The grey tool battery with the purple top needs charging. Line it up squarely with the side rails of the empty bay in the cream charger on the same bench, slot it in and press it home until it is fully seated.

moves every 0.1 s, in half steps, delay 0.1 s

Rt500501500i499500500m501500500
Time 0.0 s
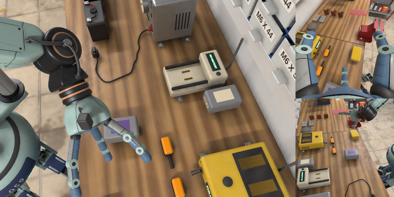C562 R473622276537555425410541485142t500418647i571541647m429541647e386538294

R496504506506502498500t500512500i490494500m510494500
R492510518516504492500
R487516530526506488500t500506500i498499500m502499500
R483522538530508487500t500508502i488493503m512493503
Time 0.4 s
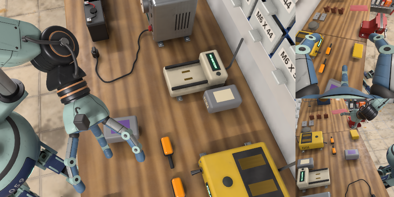C562 R472624279538559429411545490126t500429647i562535647m438535647e384538293

R479526544532508487500t500499500i498499500m502499500
R479528546534510489500t500499499
R479528546534512489500t500503500i496498500m504498500
R481528546534512491500t500521501i474485500m526485500
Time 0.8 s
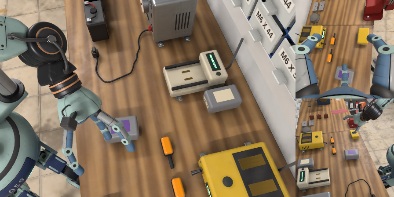C562 R467631290540573444417555512119t500431647i558533648m442533648e379537292

R481528546534512493500t500508501i491495501m509495501
R479528546534512493500t500493499i510505498m490505498
R481528544534512493500t500487498
R483532542534514495500
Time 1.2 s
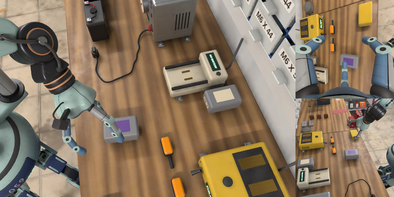C562 R463637299540581458422554530108t500436648i553530648m447530648e377536291

R485534542534514497500
R485536542534514497500m499501499
R487538538534516497500
R489542536534516499500
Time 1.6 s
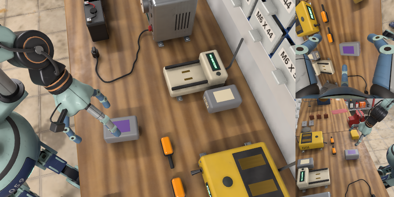C562 R460644309539589475428546552121t500431647i560534647m441534647e376536290

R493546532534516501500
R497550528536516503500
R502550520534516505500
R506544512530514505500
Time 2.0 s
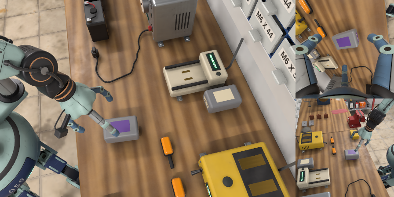C562 R459655316536593494436530570121t500431647i560534647m441534646e379537292

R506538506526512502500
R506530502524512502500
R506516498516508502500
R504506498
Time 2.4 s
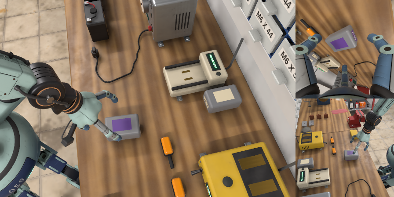C562 R460662318534594508442514580121t500431647i560534647m441534646e385538292

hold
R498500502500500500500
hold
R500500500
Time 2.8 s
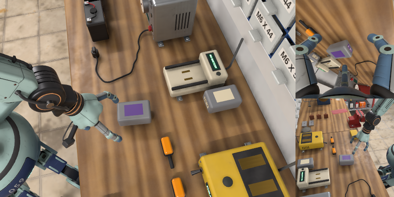C562 R460663318533594509443513581121t500431647i560534647m441534646e386538292

Rt500502500i499500500m502499500
R508502510t500506500i496498500m505497500
R520502524
R529504537i496498500m505498500
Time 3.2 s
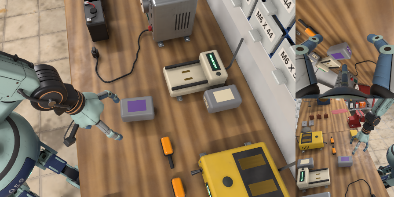C562 R461663319533594509443513581115t500435647i558533647m444532646e387538293

R535506543502502500500i496498500
R535510543t500501500
R535514543i500501500m501499500
R531526533t500506501i491495501m510494501
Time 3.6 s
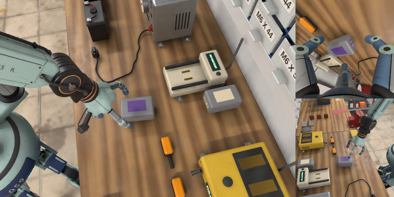C562 R469665328533594509443512582108t500437647i554531647m447531646e395541297

R528542521t500500501i499500500m501499500
R522548508502502498500t500506500i491495500m508495500
R516546502t500499499i503502499m495503500
R512538500
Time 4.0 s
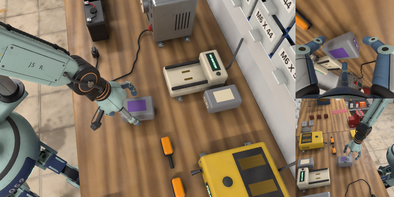C562 R474674332534594510444512582096t500442647i548528647m453527647e405546301

R508530500502500500500
R506520500m498500500
Ri501500500m499500500
hold
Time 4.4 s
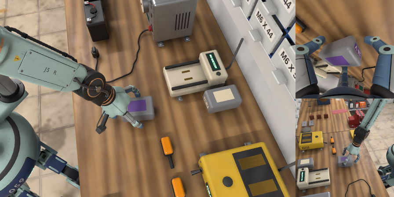C562 R476679333534594511444511582106t500440646i552531646m447531647e411549303

hold
R502500502t500502500i499499500
R508498510t500505500i495497500m504498500
R512498516
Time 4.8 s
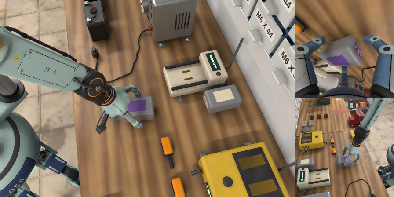C562 R476679333534594511444511582105t500441646i552530646m447531647e411549303

R508498514i496498500m504498500
R504500506m504498500
R500500500t500501500
Rt500500501i496498500m503498500
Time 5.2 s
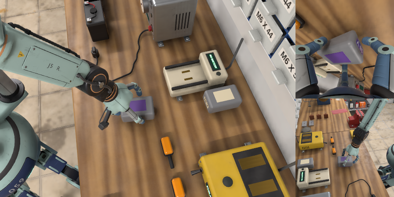C562 R478679335534594511444511582095t500444646i548528646m452528647e412550304

Rt500503500m504498500
Rt500511500i489494500m510494500
Ri490494500m510494500
Rt500511500i501500500m510494500
